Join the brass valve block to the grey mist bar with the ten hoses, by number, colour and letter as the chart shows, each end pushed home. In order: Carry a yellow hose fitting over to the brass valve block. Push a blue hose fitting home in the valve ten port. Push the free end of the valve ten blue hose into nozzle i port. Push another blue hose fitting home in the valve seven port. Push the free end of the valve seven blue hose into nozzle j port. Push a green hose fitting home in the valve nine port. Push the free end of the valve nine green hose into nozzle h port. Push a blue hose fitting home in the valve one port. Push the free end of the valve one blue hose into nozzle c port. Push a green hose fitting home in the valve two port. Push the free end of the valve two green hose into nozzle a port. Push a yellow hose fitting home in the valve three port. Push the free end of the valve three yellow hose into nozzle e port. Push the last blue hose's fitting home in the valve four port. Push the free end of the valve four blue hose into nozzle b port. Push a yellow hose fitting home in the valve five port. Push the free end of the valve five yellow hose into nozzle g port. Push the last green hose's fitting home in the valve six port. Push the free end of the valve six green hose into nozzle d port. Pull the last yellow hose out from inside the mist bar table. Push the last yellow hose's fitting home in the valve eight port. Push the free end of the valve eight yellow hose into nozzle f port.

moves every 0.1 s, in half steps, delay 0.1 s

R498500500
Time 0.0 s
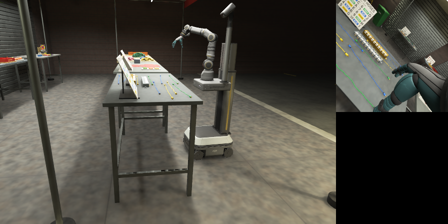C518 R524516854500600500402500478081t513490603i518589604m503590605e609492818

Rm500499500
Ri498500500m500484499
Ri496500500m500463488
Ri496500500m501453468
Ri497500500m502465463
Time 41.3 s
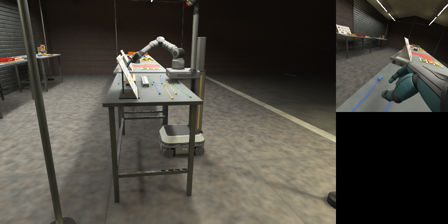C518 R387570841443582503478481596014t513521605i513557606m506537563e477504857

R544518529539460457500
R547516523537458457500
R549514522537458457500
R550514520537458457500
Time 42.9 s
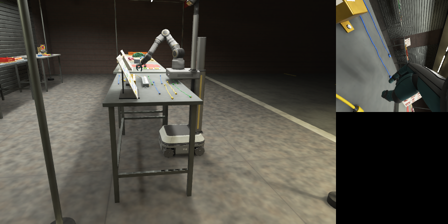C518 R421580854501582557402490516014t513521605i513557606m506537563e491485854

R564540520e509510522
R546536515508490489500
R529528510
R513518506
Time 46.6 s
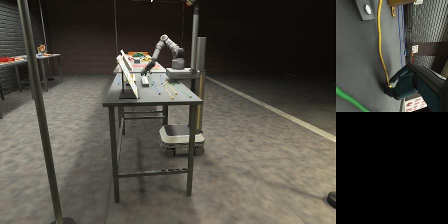C518 R431597859503577564400500505002t513529604i513550606m506537558e489499866

R500500500
R500498500m500500498
R500490500
R500478500t501513496i503484494m500500498
R500466500t501508497i502489496m500500498
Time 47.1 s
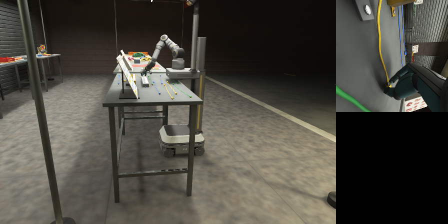C518 R431597858503577564400500505002t513529604i513550606m506537555e489498866

R500458500t501507498i502491497m500501498
R498462500
hold
R498486500i501492497
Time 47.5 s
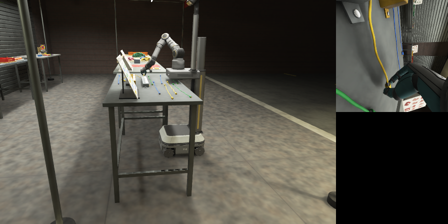C518 R431592859503577564400500505003t513528604i514550606m506538553e492494865

hold
hold
hold
hold
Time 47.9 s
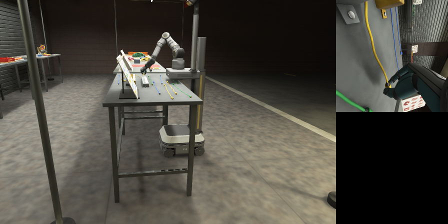C518 R431590859504577564400500505003t513528605i514550605m506538553e493492864

hold
R500498500
R500488500t501513496i501488496m500499501
R498470500498502502500t502514496
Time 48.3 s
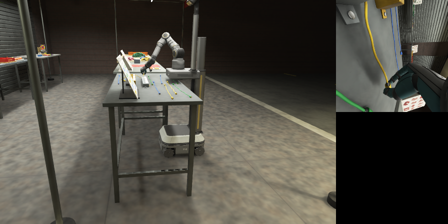C518 R431590858503577564400500505003t513528605i514550605m506538553e493492864

R488428500495506509500i502487496
R478388499491514519500m500500499
R468370497485522530500
R462374496482530542500i502486495
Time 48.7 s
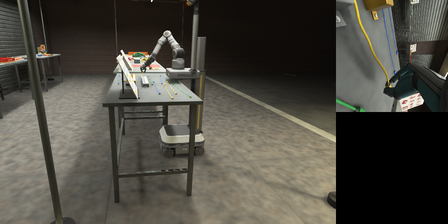C518 R430582858502578562400497508002t513529605i513550606m506537553e497487862

R458388498478536549500t501514495i502485494
R454400497476540555500t502517494i503482493
R452408497475540557500t502515495i503485494
R452414497475540557500t501513495i502487495
